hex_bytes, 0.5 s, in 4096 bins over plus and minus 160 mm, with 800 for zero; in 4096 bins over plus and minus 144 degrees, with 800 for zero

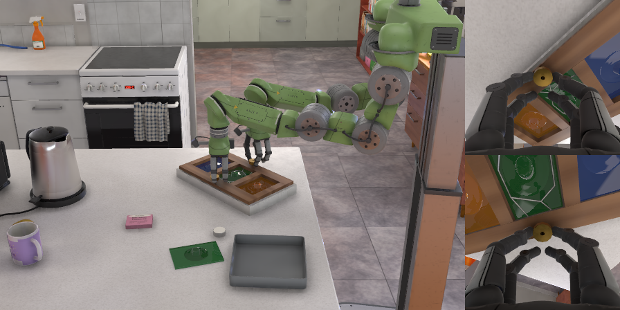R 78 853 1817, 0 100 0, -47 0 88, 24, tips 19 -20 147, 18 21 147, -18 11 144, -18 -11 144. L -53 852 1688, 0 100 0, 2 0 100, 26, tips 18 21 147, 18 -21 147, -18 -16 146, -18 18 146. Base. Camera 918, -1 42 91, 100 1 0

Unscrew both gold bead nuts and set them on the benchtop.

8157A48008027FE950C2880076C8238008A982A80086A8228007A881680E79E8058007FF952C0E80084D81080D7BA80C8007F580080080C800800800800
